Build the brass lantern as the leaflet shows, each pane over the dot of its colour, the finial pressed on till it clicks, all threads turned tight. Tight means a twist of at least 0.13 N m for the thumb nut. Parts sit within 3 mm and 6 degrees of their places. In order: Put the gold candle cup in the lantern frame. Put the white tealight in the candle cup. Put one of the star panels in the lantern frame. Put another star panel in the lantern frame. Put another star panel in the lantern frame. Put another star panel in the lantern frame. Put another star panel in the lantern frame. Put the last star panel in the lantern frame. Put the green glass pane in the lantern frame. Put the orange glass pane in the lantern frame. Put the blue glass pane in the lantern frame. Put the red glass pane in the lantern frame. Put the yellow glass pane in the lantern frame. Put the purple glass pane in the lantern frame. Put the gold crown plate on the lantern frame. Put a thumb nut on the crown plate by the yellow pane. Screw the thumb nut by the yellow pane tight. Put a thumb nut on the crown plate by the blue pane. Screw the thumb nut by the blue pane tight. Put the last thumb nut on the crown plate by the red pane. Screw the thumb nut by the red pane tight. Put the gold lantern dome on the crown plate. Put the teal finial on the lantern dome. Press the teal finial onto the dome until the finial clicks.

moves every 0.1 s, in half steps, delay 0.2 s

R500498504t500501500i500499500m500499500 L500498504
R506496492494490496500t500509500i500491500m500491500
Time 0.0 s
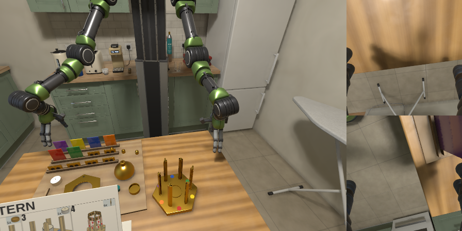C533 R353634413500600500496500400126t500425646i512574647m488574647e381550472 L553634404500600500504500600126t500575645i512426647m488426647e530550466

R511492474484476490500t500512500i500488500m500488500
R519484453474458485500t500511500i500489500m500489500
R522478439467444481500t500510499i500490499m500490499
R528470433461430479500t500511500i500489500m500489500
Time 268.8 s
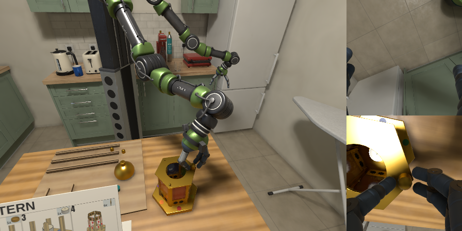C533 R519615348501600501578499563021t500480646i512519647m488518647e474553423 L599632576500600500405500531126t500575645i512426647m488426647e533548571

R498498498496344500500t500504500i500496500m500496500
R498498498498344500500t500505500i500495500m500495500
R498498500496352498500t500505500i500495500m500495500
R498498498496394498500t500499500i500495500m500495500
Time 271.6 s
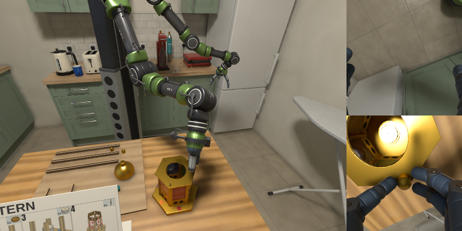C533 R519615348500600501503499600016t500482646i512516647m488516647e464562432 L599632576500600500405500531126t500575645i512426647m488426647e534548571

R500498498498450498500t500504498i500498499m500498499
R498498500500524498500t500508497i500496498m500495498
R496498502500586500500t500510496i500495497m500495497
R496498502500628500500t500505499i500498499m500497499
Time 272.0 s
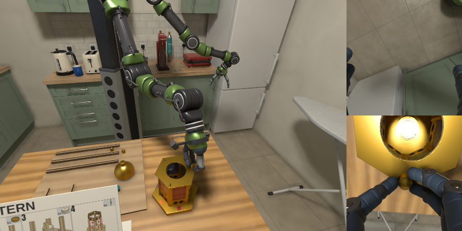C533 R519615348500600500464500593011t500485645i512512646m488513647e460564433 L599632575500600500405500531126t500575645i512426647m488426647e534548571

R496498502498646500500t500506498i500498499m500496498
R496496502498654502500t500507498i500498499m500495498
R496498502498656502500t500508497i500496499m500494498
R496498504498656502500t500509496i500495498m500493497
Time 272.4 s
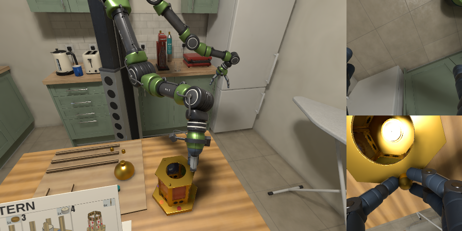C533 R519615348501600501524499597010t500485645i512512646m488513646e465561431 L599632575500600500405500531126t500575645i512426647m488426647e534548571

R496498504500656502500t500510496i500494498m500492497
R496496504500654502500t500511496
R496496504502648504500t500508497i500496498m500494498
R496496504502610504500t500503499i500499499m500498499
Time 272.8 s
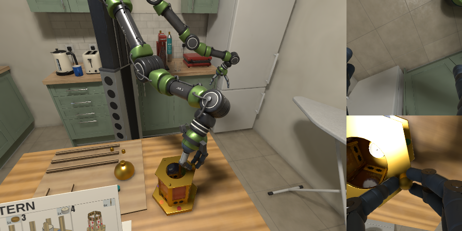C533 R519615348502600500593498537009t500486644i512511646m488512646e477549419 L599632575500600500405500531126t500575645i512426647m488426647e534548571

R496496504502566504500t500499500i500501500m500501500
R496496504500530502500t500498500i500502500m500502500
Rt500497500i500504500m500503500
Rm500503500
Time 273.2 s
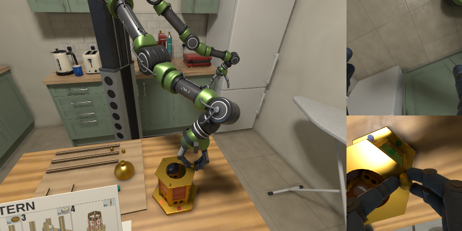C533 R519615349500600500600500491012t500484645i512512646m488514646e481540412 L599632575500600500405500531126t500575645i512426647m488426647e534548571

R496496502t500498500
Ri500503500m500502500
Ri500503501m500502501
Rt500499501
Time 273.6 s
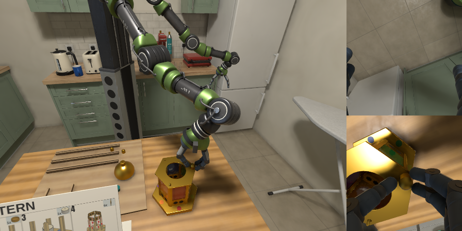C533 R518615349500600500599500489018t500481645i512516646m488517646e481540411 L599632576500600500405500531126t500575645i512426647m488426647e533548571

R498498502500492500500t500499501i500502501
R498498502500456500500m500501500
R498498502500414500500t500499500
R496498502500380500500
R496498502500364500500
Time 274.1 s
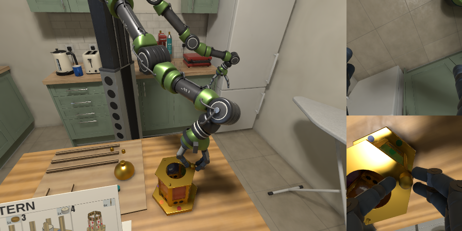C533 R519615348500600500600500499021t500480646i512518647m488519647e480543414 L599632575500600500405500531126t500575645i512426647m488426647e533548571

R496498500500358502500
R496498500498358502500
R498498500498358500500
R498498500498358500500t500504500i500496500m500495500
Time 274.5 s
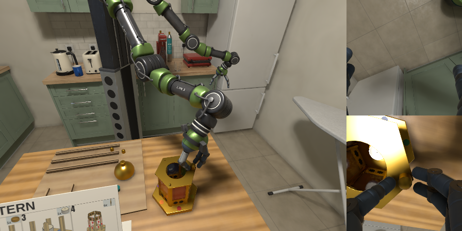C533 R519615348500600501575499566022t500480645i512519647m488519647e472555425 L599632576500600500405500531126t500575645i512426647m488426647e533548571

R498498500498358500500t500505500i500495500
R498498500498364500500i500495500m500494500
R498498498496402498500t500499500i500495500m500495500
R498498498498454498500t500502499i500499499m500498499
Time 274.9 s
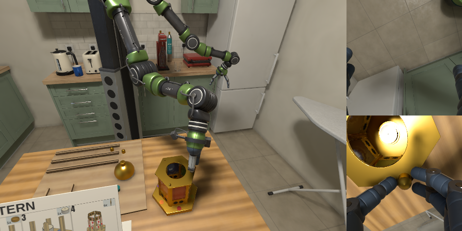C533 R519615348499600501507499600015t500483645i512515647m488515647e463562432 L599632576500600500405500531126t500575645i512426647m488426647e534548571

R498498500498524498500t500506497i500497498m500496498
R496498502500580500500t500509497i500495498m500494497
R496498502500616500500t500505498i500498499m500497498
R496498502500634500500t500505498m500496498
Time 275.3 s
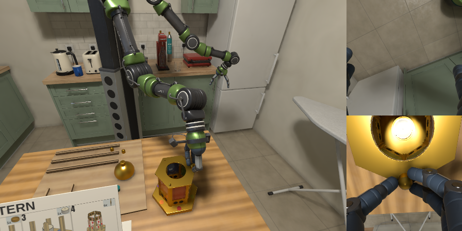C533 R519615348500600500480500598012t500484645i512512646m488513647e461563433 L599632576500600500405500531126t500575645i512426647m488426647e534548571

R496496502498640502500t500507498i500498499m500496498
R496496502498642502500i500497499m500494498
R496496504498640502500t500508497i500495498m500493497
R496496504500640502500t500507498i500496499m500494498
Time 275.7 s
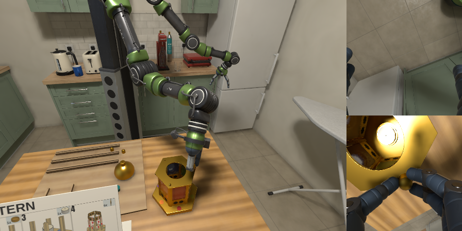C533 R519615348501600501545499589010t500485644i512511645m488513646e468559428 L599632575500600500405500531126t500575645i512426647m488426647e534548571

R496496504500640502500t500506498i500497499
R496496504500634502500t500505499i500499500m500496499
R496496502500600502500t500502499i500501500m500498499
R496496500500560502500t500499500i500503501m500500499
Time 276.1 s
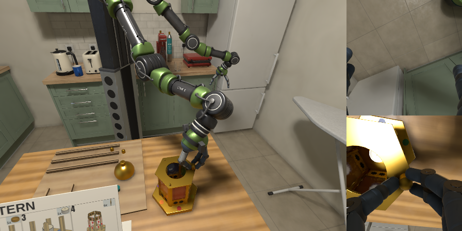C533 R519615349501600500597499524009t500486644i512509645m488514646e479545416 L599632575500600500405500531126t500575645i512426647m488426647e533548571

Rt500497500i500504500m500500499
Rt500496500i500504500m500501499
Rt500497500m500501500
Rt500499500i500502500
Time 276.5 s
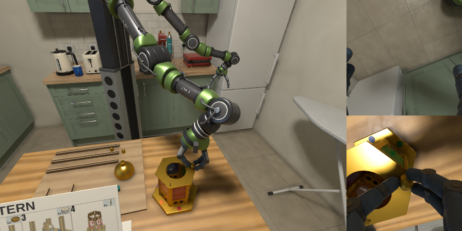C533 R518615349499600500599501490013t500484644i512512645m488515646e481540411 L599632576500600500405500531126t500575645i512426647m488426647e533548571

Ri500501500
hold
R498498502500482498500
R500498502500450498500
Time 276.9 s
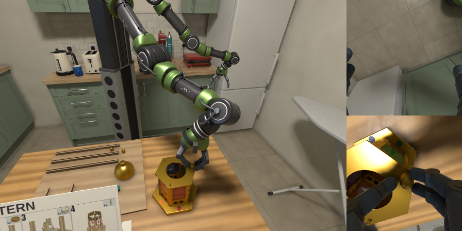C533 R518615348500600500599500489016t500482644i512515645m488516646e481540411 L599632576500600500405500531126t500575645i512426647m488426647e533548571

R498498502500418498500
R498498502500398500500
R496498502498390500500i500501500m500501500
R498498502498388500500t500499500i500502500m500502500
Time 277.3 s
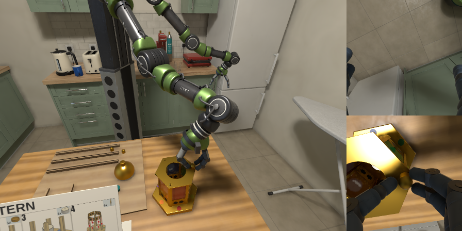C533 R519615348501600501597499524016t500482644i512515645m488516646e478546417 L599632575500600500405500531126t500575645i512426647m488426647e533548571

R496498502498406502500t500503501i500498501m500496500
R496496500498440502500i500498501m500496500
hold
R498498500t500504500i500496500m500501500
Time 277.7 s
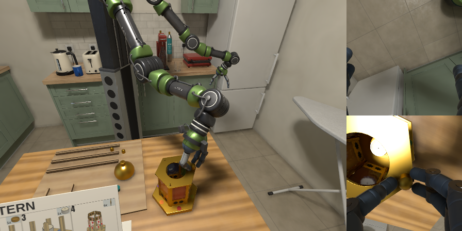C533 R518615348500600500572500570014t500484645i512515646m488515646e473555424 L599632576500600500405500531126t500575645i512426647m488426647e533548571

Rt500505500i500496500
Rt500504498i500498499m500497499
Rt500512494i500492496m500489496
Rt500516491i500488494m500485494
Rt500518491i500486494m500484494
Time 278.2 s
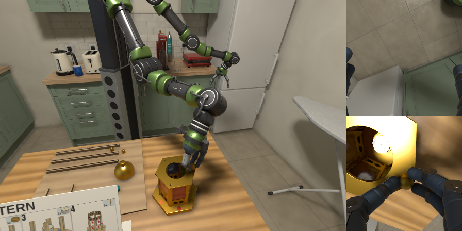C533 R518615348500600500569500572011t500486646i512513647m488516646e472555425 L599632575500600500405500531126t500575645i512426647m488426647e534548571

Rt500518491m500484494
hold
Rt500519490m500484493
Ri500487494m500483493
Ri500486494
R500496502500504500500t500520489m500482492
R500496504500528500500t500521489i500485493
R498496504500556500500
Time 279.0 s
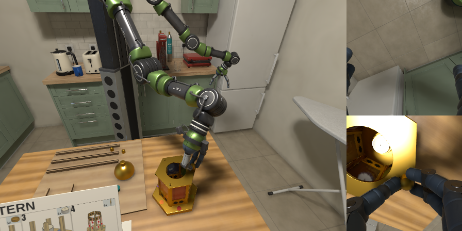C533 R518615348500600500569500572007t500488644i512511645m488513646e472555425 L599632575500600500405500531126t500575645i512426647m488426647e533548571

R498496504500580500500t500524487i500483492m500480491
R498496504500592500500t500525486m500479490
R498496504500596500500t500524486
R498494504500592500500
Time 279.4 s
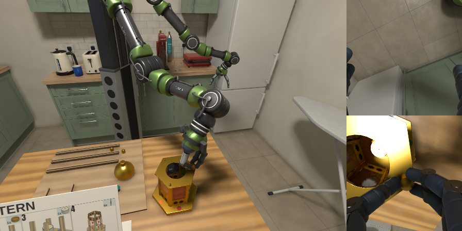C533 R518615348500600500587500550006t500488644i512510645m488513646e476550420 L599632575500600500405500531126t500575645i512426647m488426647e534548571

R500494504500568502500
R500494502500542502500t500518491i500488495m500483493
R500494502t500506498i500496499m500493498
R500496504500506500500t500499500i500502500m500499500
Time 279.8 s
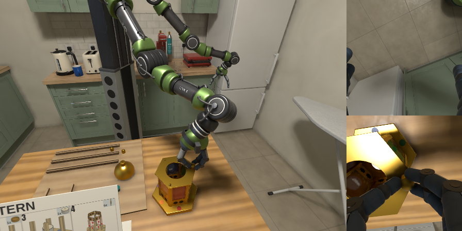C533 R518615349500600500600500507006t500488644i512508645m488514646e480543414 L599632575500600500405500531126t500575645i512426647m488426647e534548571

Rt500498500i500503500m500502500
R498496506t500498500i500504500m500503500
Rt500497500i500505500m500504500
hold
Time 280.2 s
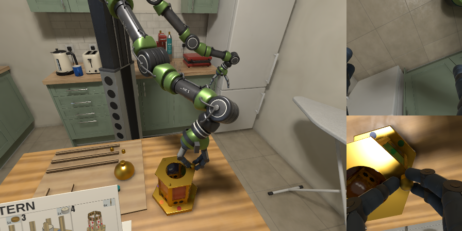C533 R518615349500600500600500503011t500485645i512511645m488515646e480543414 L599632575500600500405500531126t500575645i512426647m488426647e534548571

hold
Rt500498500i500504501
Rt500497500i500504501m500501500
Rt500497501i500504501m500501500
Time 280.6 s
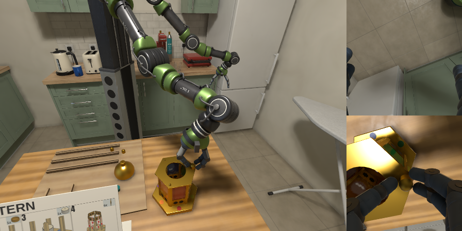C533 R519615349500600500600500503017t500483645i512515645m488518646e480543414 L599632576500600500405500531126t500575645i512426647m488426647e533548571

R496498502500486500500
R498498498500460500500m500501500
R498498496500434500500i500501500
R498498496500420500500
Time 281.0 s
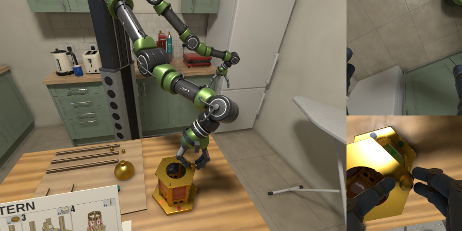C533 R518615349500600500600500509023t500479645i512519646m488519646e479544415 L599632575500600500405500531126t500575645i512426647m488426647e533548571

R496498498498428500500t500505500i500496500m500495500
R496498500498452500500
Rt500505500
Rt500505500i500496500m500495500
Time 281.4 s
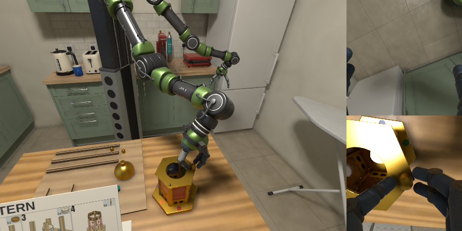C533 R518615348500600500589500546017t500483645i512517646m488517647e476550421 L599632576500600500405500531126t500575645i512426647m488426647e533548571

Rt500505500i500496500m500500499
Rt500501500i500496500m500501500
Rt500501499i500498500m500499499
Rt500511495i500493497m500489497
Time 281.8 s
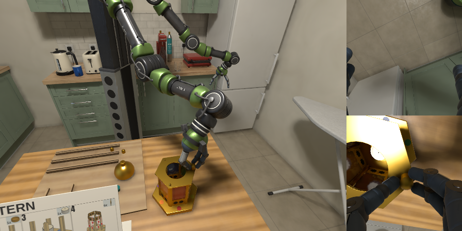C533 R518615348500600500587500549012t500486646i512513647m488517647e476551421 L599632575500600500405500531126t500575645i512426647m488426647e534548571

Rt500521489i500486493m500482493
Ri500486494
hold
Rt500519491m500483493
Ri500488495
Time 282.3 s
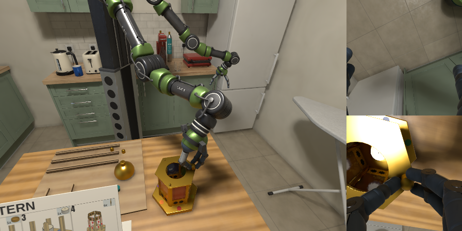C533 R518615348500600500587500549007t500488644i512510645m488514646e475551421 L599632575500600500405500531126t500575645i512426647m488426647e533548571

Rt500520490i500487494
Rm500482493
Rt500521489m500482492
R500496502500504500500t500522489i500486494m500481492
R500496502500526500500
R500496504500554500500t500523488i500485493
R500496504500576500500t500525486i500483492m500478490
R500496504500582500500
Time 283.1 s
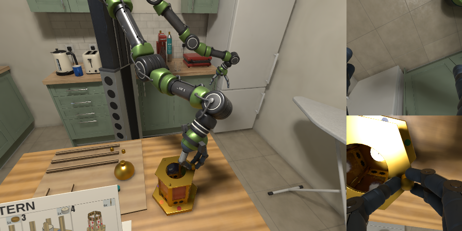C533 R518615348500600500592500540006t500488644i512509645m488514646e477549420 L599632575500600500405500531126t500575645i512426647m488426647e533548571

R500496502500562500500
R500496502500538500500t500520490i500489495m500483493
Rt500507497i500497498m500494498
R498496504500506500500t500499500i500501500m500501500
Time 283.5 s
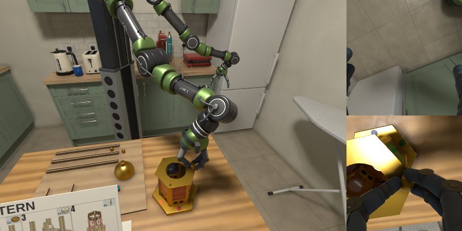C533 R518615349500600500600500505005t500489644i512508645m488514646e480543414 L599632575500600500405500531126t500575645i512426647m488426647e534548571

Rt500498500i500503500m500502500
R498496506t500497500i500503500m500503500
Rt500497500i500505500m500503500
Rt500495500i500508501m500505500
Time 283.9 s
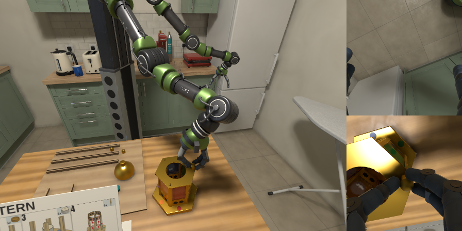C533 R518615349500600500600500503012t500485645i512511645m488517646e480543414 L599632576500600500405500531126t500575645i512426647m488426647e534548571

Rt500495500i500508501m500503500
Rt500496501m500501500
Ri500503501
hold
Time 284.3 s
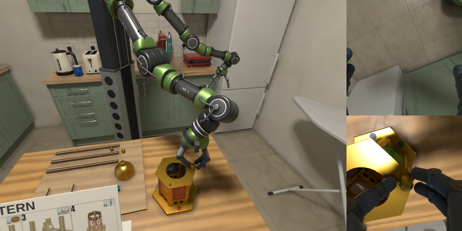C533 R518615349500600500600500503022t500480645i512518646m488520646e480543414 L599632576500600500405500531126t500575645i512426647m488426647e533548571

R498498500500486500500
R498498496500460500500
R498500494500434500500
R498498496498418500500
R496498498498426500500t500505500i500495500m500495500
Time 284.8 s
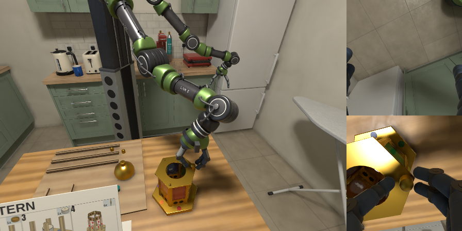C533 R518615349500600500599500513024t500479645i512520647m488520646e479546416 L599632575500600500405500531126t500575645i512426647m488426647e533548571

R496498500498452500500
Rt500505500i500495500m500495500
Rt500505500i500495500m500495500
R498498502500498500500t500505500i500495500m500501500
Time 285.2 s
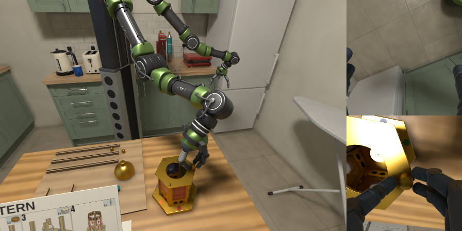C533 R518615348500600500588500548016t500483646i512516647m488516647e476551421 L599632576500600500405500531126t500575645i512426647m488426647e533548571

R498498502t500505500i500495500m500501500
Rt500510496i500493497m500491497
R498500502t500518491i500487494m500484494
Rt500516491
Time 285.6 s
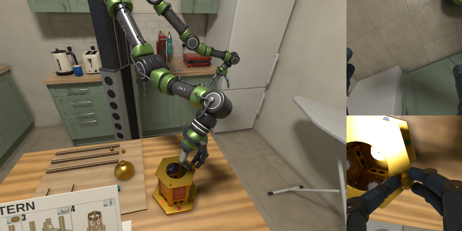C533 R518615348500600500587500549011t500487646i512513647m488516647e476551421 L599632575500600500405500531126t500575645i512426647m488426647e534548571

Rt500514492i500490495
Rt500516492i500489495m500484494
Rt500516492i500490495m500485494
Rt500517492m500484494
Rt500520489i500487494m500482492
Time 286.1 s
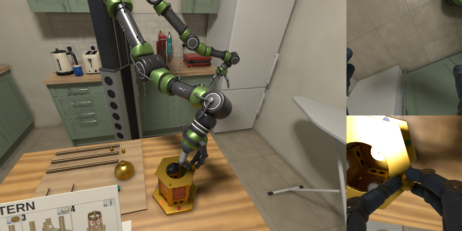C533 R518615348500600500587500549007t500488644i512510645m488514646e476551421 L599632575500600500405500531126t500575645i512426647m488426647e534548571

R500496502500504500500t500524486i500484492m500478490
R500496502500526500500t500525486i500483492
R500496502500554500500
R500496502500576500500m500477489
R500496502500582500500
R500496502500562500500i500486493
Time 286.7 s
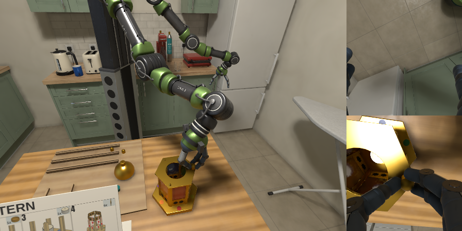C533 R518615348500600500596500530005t500489644i512508645m488514646e478548418 L599632575500600500405500531126t500575645i512426647m488426647e534548571

R500496502500538500500t500518491i500490496m500482493
Rt500506498i500498499m500494498
R500496502500506500500t500499500i500503500m500501500
R500496504t500498500i500504500m500502500
